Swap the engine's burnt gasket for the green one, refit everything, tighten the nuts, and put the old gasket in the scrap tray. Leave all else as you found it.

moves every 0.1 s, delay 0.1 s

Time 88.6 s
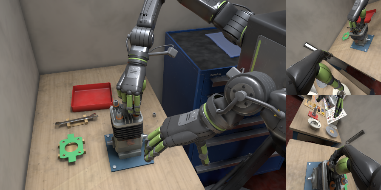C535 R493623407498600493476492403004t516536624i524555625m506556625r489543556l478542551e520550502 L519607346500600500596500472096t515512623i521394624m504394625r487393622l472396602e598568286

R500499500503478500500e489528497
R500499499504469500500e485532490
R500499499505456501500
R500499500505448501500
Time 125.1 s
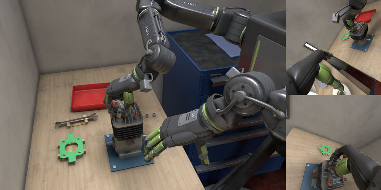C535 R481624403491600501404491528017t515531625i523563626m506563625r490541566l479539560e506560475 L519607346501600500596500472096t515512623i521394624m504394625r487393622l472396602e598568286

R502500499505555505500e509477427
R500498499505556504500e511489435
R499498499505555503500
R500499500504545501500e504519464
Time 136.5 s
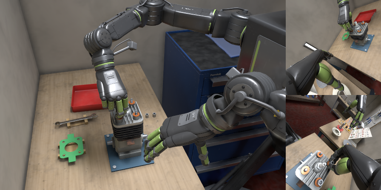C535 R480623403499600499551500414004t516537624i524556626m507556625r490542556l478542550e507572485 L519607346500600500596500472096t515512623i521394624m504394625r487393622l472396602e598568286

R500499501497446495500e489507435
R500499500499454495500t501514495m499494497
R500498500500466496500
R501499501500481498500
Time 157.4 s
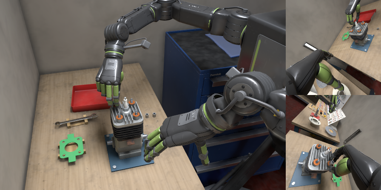C535 R476624420497599488478488403017t515531624i523563625m506563625r490540566l478539558e522575513 L519607346501600500596499472096t515512623i521394624m504394625r487393622l472396602e598568286

R502498499504532498500
R501498499504533497500e494488491
R500499498503536497500
R499498499503537497500e488489483
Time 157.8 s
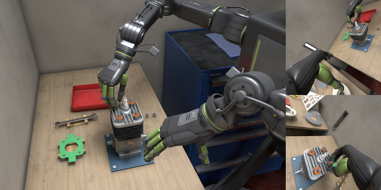C535 R477624420498600495435495424017t515531624i523563625m506563625r490540566l478539559e522569512 L519607346501600500596500472096t515512623i521394624m504394625r487393622l472396602e598568286

R499498499502542497500
R500499499502550496500e479487465
R501499500501554496500
R500498500500555497500e480489456
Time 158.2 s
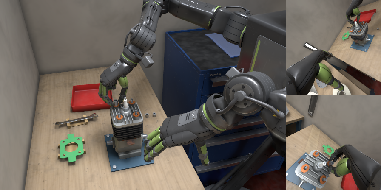C535 R476624420502600499402502479017t515531624i523563625m506563625r490540566l478539559e515565501 L519607346501600500596500472096t515512623i521394624m504394625r487393622l472396602e598568286

R501500500500556498500
R502499500501556499500
R503500500502555500500e488494451
R503501500503555501500e495479449
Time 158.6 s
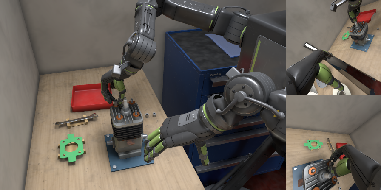C535 R476624419503600495419506558017t515531624i523563625m506563625r490540566l478539559e508562482 L519607346501600500596500472096t515512623i521394624m504394625r487393622l472396602e598568286

R502499500504555501500e499478449
R501498500506555501500e501487451
R501499499506546501500e502494459
R501498499504534500500e501500471
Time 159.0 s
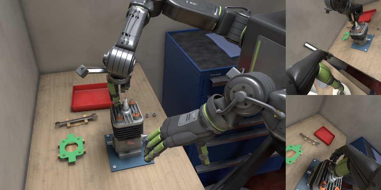C535 R477625419500600500489500599017t515531624i523563625m506563625r490540566l478539559e507554461 L520607345500600500596500472096t515512623i521394624m504394625r487393622l472396602e598568286

R501498501502520500500
R501500502501508500500
hold
hold
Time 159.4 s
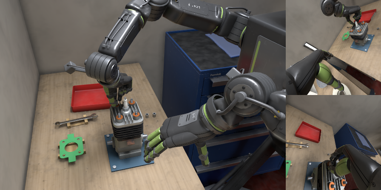C535 R477624419501600504523496597017t515531624i523563625m506563625r490540566l478539559e507555454 L519607345500600500596500472096t515512623i521394624m504394625r487393622l472396602e598568286

R501499500499498500500t500502500i500498500m500498500
Rt500504500i500496500m500495500
R501499501500498500500t500504500i500495500
R501499501500496500500t500504500i500495500m500495500
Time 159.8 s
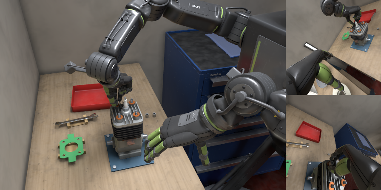C535 R477625419501600504523496597013t515532624i524561625m506561625r490540566l478539559e507555454 L520607345500600500596500472096t515512623i521394624m504394625r487393622l472396602e598568286

R501499501498488500500t500499500i500495500m500495500
R501499502496476500500i500499500m500495500
R501499502495462500500t500504499i500498499m500499499e504486522
R500499502494451500500t501510497i499496498m500497497r500501498l501500499
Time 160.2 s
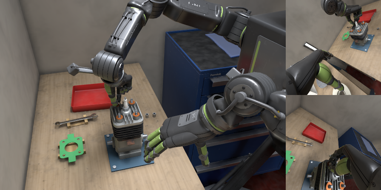C535 R477624419500600502503498600009t515533625i524557626m506556626r490540566l478539559e508553457 L519607345500600500596500472096t515512623i521394624m504394625r487393622l472396602e598568286

R500499501495446499500t501515496i499493498m499496497r500500497l501500497e507488536
R500499501497446498500i498493498
R500499501498446498500t501513496m500495498r500500497
R499499501499446499500m500494498r500500497l501501498e507512549
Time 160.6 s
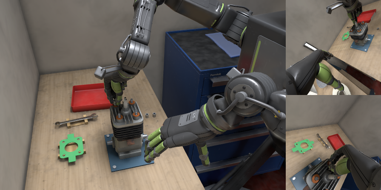C535 R477624419503600496431505572004t516536624i524556625m506555624r490540564l479539557e510547473 L520607345500600500596500472096t515512623i521394624m504394625r487393622l472396602e598568286

R500499500500446501500i499493497m500495498l501501498
R500499500500446503500r500500497l500501498
R501499500499446503500
R502499500499448504500t500514495i499494498r500501497l500500498e517524543
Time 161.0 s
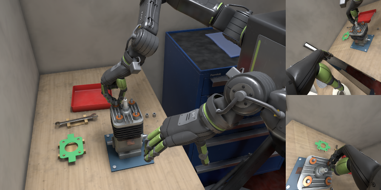C535 R477624419504600498400504498004t516536624i524556625m506554624r490540561l479540555e515553494 L519607346500600500596500472096t515512623i521394624m504394625r487393622l472396602e598568286

R501499500498455505500
R501499501497462504500r500501498l500501498
R501499501497465503500
R501499500497467503500t499512496r500501498l500501498
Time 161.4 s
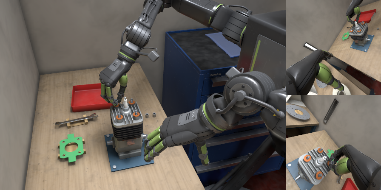C535 R476624420498600497425496434003t516537624i524556625m506554624r490541558l479541553e521562509 L519607346500600500596500472096t515512623i521394624m504394625r487393622l472396602e598568286

R501499500496469503500e503514507
R500499500496470502500e499523504
R500499501496469502500r499502499e495527499
R500499501496466502500e491527493
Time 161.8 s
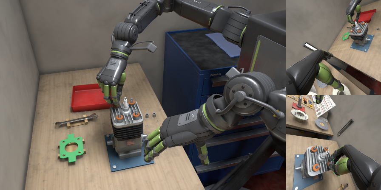C535 R476624420497599490463489408003t516536624i524556625m506554624r490542556l478542551e523568513 L519607346501600500596500472096t515512623i521394624m504394625r487393622l472396602e598568286

R500499500496463501500e486527486
R500499500495460500500
R499499500495453499500
R499499499496446498500i497492497
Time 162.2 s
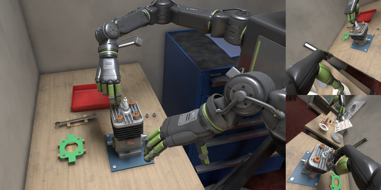C535 R476624420502598483516483403003t516537624i525556625m506554625r490543555l478542551e518579507 L519607346500600500596500472096t515512623i521394624m504394625r487393622l472396602e598568286

R500499498497444498500
R501499497498448498500e473498426
R501498498500458498500
R502498498501470499500
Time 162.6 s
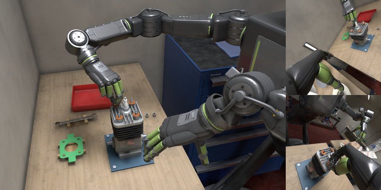C535 R475624420517597484579477444003t516538623i524557626m506555625r490543555l478542551e506582481 L519607346501600500596499472096t515512623i521394624m504394625r487393622l472396602e597568286

R503498499502485500500
hold
Rt498510497i498490496
hold
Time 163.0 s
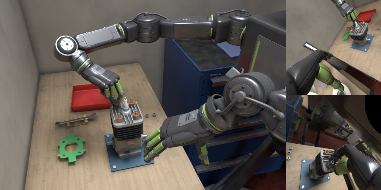C535 R476624419521597490591477466003t516538624i524557626m506555625r490543555l478542551e504581469 L519607346501600500596500472096t515512623i521394624m504394625r487393622l472396602e598568286

Rt499507498i499494498m500497499
R502498500500500500500t500502500i500499500m500499500
R502498500500501500500t501499500i500502500m500502500
Rt501497500i500504500m500504500
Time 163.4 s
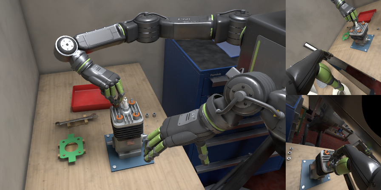C535 R476624419521597491592478467004t515537624i524557626m506555625r490543555l478542551e503581469 L519607346500600500596500472096t515512623i521394624m504394625r487393622l472396602e598568286

R503499501500505500500t500496500i500505500m500505500
R502499501500515500500t500497499i499504500
R502500502500527500500m500502500e507500538
R502500503501541501500m500502500r500499501l500499501
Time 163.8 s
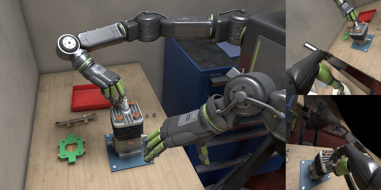C535 R476624419520597489587477457013t516533624i524562626m506560625r490543555l478542551e504581474 L519607345500600500596500472096t515512623i521394624m504394625r487393622l472396602e598568286

R503499503502551502500t500500501r500499502
R504497502503554502500t500499501m501502500r500498506l500499504
R504498500504553502500i501500500r500499504l501499503e530490552
R503499499504545501500r500498507l501499506e525484535
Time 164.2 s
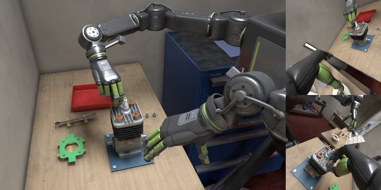C535 R476624420507598483538481410015t516532624i523563626m506562625r490542558l478541552e514581501 L519607346500600500596500472096t515512623i521394624m504394625r487393622l472396602e598568286

R502498498504538501500r500499505
R501500498504536500500r500499505l501499504
R502499498504534499500t499500500r500500502l500500502
R502498499504533499500e503486502
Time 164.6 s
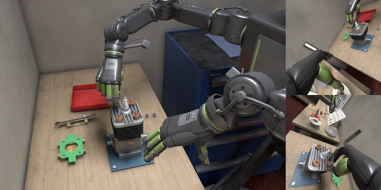C535 R476624420498599487485487402016t516531624i524563626m506562625r490540564l478540558e522575513 L519607346501600500596499472096t515512623i521394624m504394625r487393622l472396602e598568286

R501498499504533498500l500500501
R501498498503534498500e495486492
R501499499503535497500
R500498499503537497500
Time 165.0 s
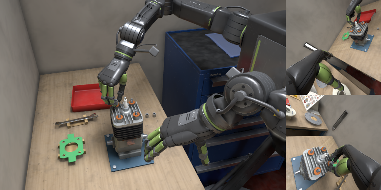C535 R477624420497600495434494425016t515531624i524563626m506562625r490540566l478539559e522569512 L519607346500600500596500472096t515512623i521394624m504394625r487393622l472396602e598568286

R499498499502543496500
R499499499501550495500e479488465
R500499500501554496500
R500498500501555497500e480488456
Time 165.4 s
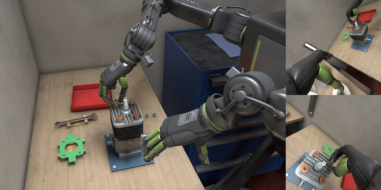C535 R476624420503600498402503479016t515531624i524563626m507562625r490540566l478539560e515565501 L519607346500600500596500472096t515512623i521394624m504394625r487393622l472396602e598568286

R501499500500555498500
R502499500501555500500
R503500500502555500500e488494452
R503500500503555501500e495479449
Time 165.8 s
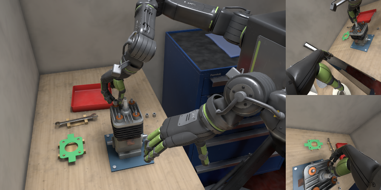C535 R476624419503600495419505558016t515531624i524563626m507562625r490540566l478539560e508562482 L519607346500600500596500472096t515512623i521394624m504394625r487393622l472396602e598568286

R502499500505555501500e499477448
R501498500506555501500e501486451
R501499499505547501500e502493459
R501499499504534500500
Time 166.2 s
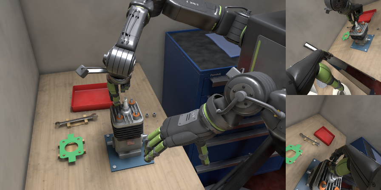C535 R477624419500600500489500599016t515531624i524563626m507562625r490540566l478539560e507554461 L519607345500600500596500472096t515512623i521394624m504394625r487393622l472396602e598568286

R501498501503520500500e500504485
hold
R501499501500501500500
hold
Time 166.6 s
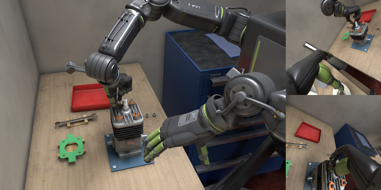C535 R477624419501600505523495597016t515531624i524563626m507562625r490540566l478539560e507554453 L519607345501600500596500472096t515512623i521394624m504394625r487393622l472396602e598568286

Rt500502500i500497500m500498500
Rt500505500i500494500m500495500
R501499501499499500500
R501499501499498500500t500505500i500494500m500495500
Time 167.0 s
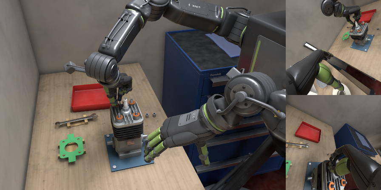C535 R477624419501600505523495597012t515533624i524560626m507561625r490540566l478539560e507554453 L519607345500600500596500472096t515512623i521394624m504394625r487393622l472396602e598568286

R501499501500498500500t500499500i500497500m500495500
R501499502499491500500i499499499m500495500
R501500502497480501500t501506498i499496498m500498499
R500499501495466500500t501513496i498494498m499498498r500501498l501500498
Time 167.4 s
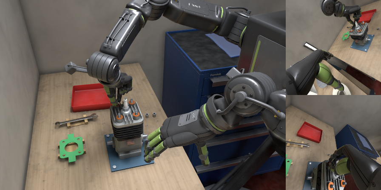C535 R477624419501600504516496599008t515533625i524557626m507556626r490540566l478539560e507554455 L520607345500600500596500472096t515512623i521394624m504394625r487393622l472396602e598568286

R500499501494453499500t502517495i499493498m499497497r500500497e505485528
R500499502495447499500t501516495i498492497m500496497l501500497
R500499502496446499500m500495497r500500497l501500497
R500499502497446498500m500495498r500500497
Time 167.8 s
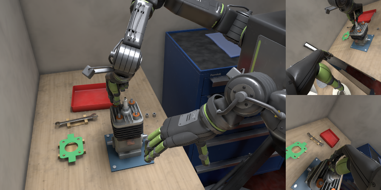C535 R477624419501600497453503588004t515536624i524555625m506555624r490540563l479539557e509548467 L520607345500600500596500472096t515512623i521394624m504394625r487393622l472396602e598568286

R500499501499446499500l500500498e508509548
R500499501500446500500t500514495r500500497l500500498
R500499501500446501500
R501499500500447503500t501514495r500501497l500501498
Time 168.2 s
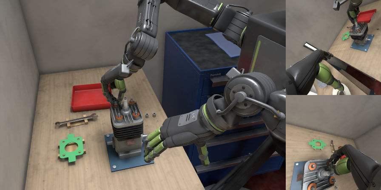C535 R477624419505600497403505524004t516536624i524555625m506555624r490540560l479539555e513551487 L519607346500600500596500472096t515512623i521394624m504394625r487393622l472396602e598568286

R501499500499447505500
R501499501498452505500
R501499501497460504500r500501498l500501498
R501499501497465503500
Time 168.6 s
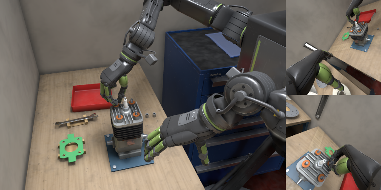C535 R477624420499600498414498449004t516537624i524556625m506555625r490541558l479540553e520559506 L519607346500600500596500472096t515512623i521394624m504394625r487393622l472396602e598568286

R501499501497467503500
R500499500497468502500i498492497r500502499l500501499e503517509
R500499500496469502500e499524505
R500499501496470502500e497526502
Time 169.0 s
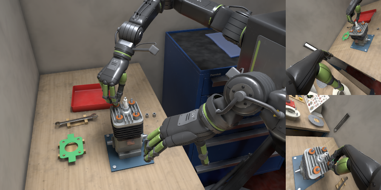C535 R476624420497600493450492414003t516537624i524556625m506555625r490542556l478541551e523565512 L519607346500600500596500472096t515512623i521394624m504394625r487393622l472396602e598568286

R500499501496467502500e494526497
R499499500496464501500e488527488 Le500500500
R499499500495461500500
R499499500495455499500t499513496i498491497r499500500
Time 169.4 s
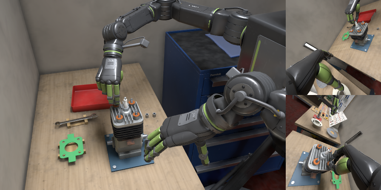C535 R476624420499599486496485401003t517537624i524556626m506555625r490543556l478542550e520576511 L519607346500600500596500472096t515512623i521394624m504394625r487393622l472396602e598568286

R499499499495448498500
R499499498496445498500t498511496i498489496m500495497
R500499497498445498500
R501498497500455498500e480495431
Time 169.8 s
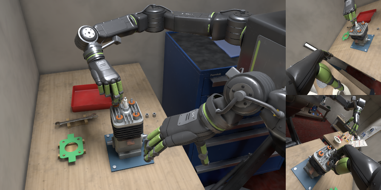C535 R475624420512598482563478426003t517539624i524558626m506556625r490543556l478542550e509582491 L519607346501600500596500472096t515512623i521394624m504394625r487393622l472396602e598568286

R502497498501467499500
R503497499501481500500
hold
R503498500501498500500
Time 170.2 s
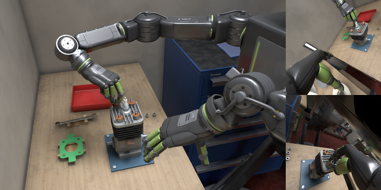C535 R476624419520597490591477466003t516538624i525556626m506555625r490543556l478542550e504581470 L519607346500600500596500472096t515512623i521394624m504394625r487393622l472396602e598568286

hold
Rt499509497i498493497m500496498
Rt500504499i499497499m500498499
R502498500500501499500t500499500i500501500m500501500
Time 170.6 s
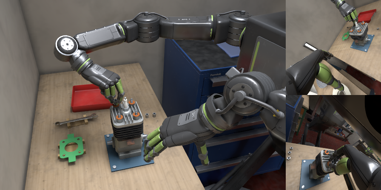C535 R476624419520597491592478467003t516537624i525556625m506555625r490543556l478542550e503581469 L519607346501600500596500472096t515512623i521394624m504394625r487393622l472396602e598568286

Rt500497500i500503500m500503500
R502499501500503500500t500496500i500505500m500505500
R503499501500512500500
R502499501500523500500
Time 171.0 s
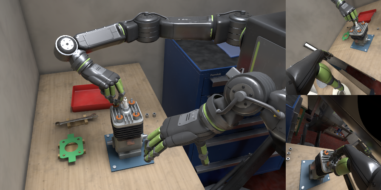C535 R476624419521597490591477465009t516534624i525559626m506558625r490543556l478542550e504581470 L519607346500600500596500472096t515512623i521394624m504394625r487393622l472396602e598568286

R502499503501537501500e512499552
R503500503502548502500
R504499502503554502500
R504498501504555502500i500502500m500501500r500498502l501498502
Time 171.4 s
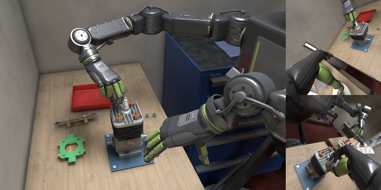C535 R476624420513598483561479424014t516532624i525561626m506561625r490543556l478542550e509581492 L519607346501600500596500472096t515512623i521394624m504394625r487393622l472396602e598568286

R503498500504548502500i499501500r500499504l500499503e527486541 Le499499500
R502498498504540501500t499499500i499501500l501498503
R501499498504536500500m500501500r500500502l501499505
R502500498504534499500r500500502l501499504e509488510
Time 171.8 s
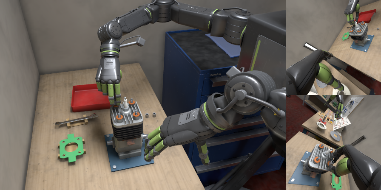C535 R476623420499599486495486401015t516532624i524563626m506562625r490542559l478540553e520576511 L520606346500600500596500472096t515512623i521394624m504394625r487393622l472396602e598568286

R502498499504534499500r500500502
R502498499504534498500r500500502l500500503
R501498499503534498500r500500502l500500502e496487493
R500498498503535497500r500500502
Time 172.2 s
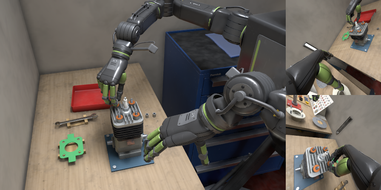C535 R476624420497600493447492416016t515532624i524563626m506563625r490542561l479539557e523571513 L519607346501600500596500472096t515512623i521394624m504394625r487393622l472396602e598567286

R500498499503537497500r500500502l501500501
R500498499503541496500r500500502e484489476
R499499499502548496500
R500499500501554496500r500499501e478487459
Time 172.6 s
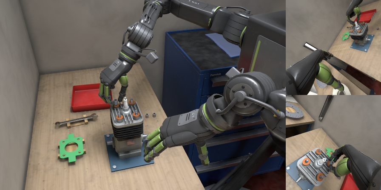C535 R477624420501600498410500457016t515532624i524563626m506563625r490542564l479539559e518566506 L519607346501600500596500472096t515512623i521394624m504394625r487393622l472396602e598568286

R501499500500556497500r500499501
R501499500500555498500e481493453
R501500500501555499500r500499501
R502499500502555500500e488493454
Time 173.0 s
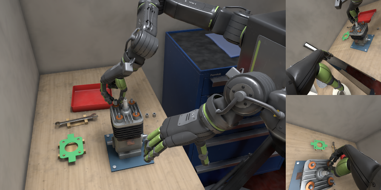C535 R476624419504600496404505526016t515531624i524563626m506563625r490541565l479539559e510562488 L519607346501600500596500472096t515512623i521394624m504394625r487393622l472396602e598568286

R503500500503555501500e494482451
R502499500504555501500e499477450
R502498500505555501500e501483450
R502499499506549501500e502492457
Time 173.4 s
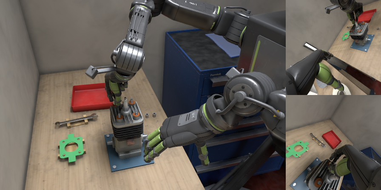C535 R477624419501600497455503589016t515531624i524563626m506563625r490540566l479539559e507556467 L519607346501600500596500472096t515512623i521394624m504394625r487393622l472396602e598568286

R500499499505537500500e501500468
R500499501503523500500
R501499502501510500500
hold
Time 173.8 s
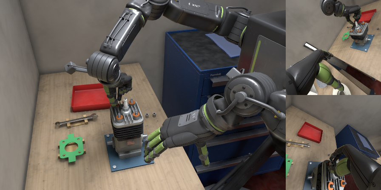C535 R476624419501600504522496598016t515531624i524563626m506563625r490540566l479539559e507554454 L519607345500600500596500472096t515512623i521394624m504394625r487393622l472396602e598567286

hold
hold
R501500500500499500500t500504501i500494500m500496501
R500500500499498500500
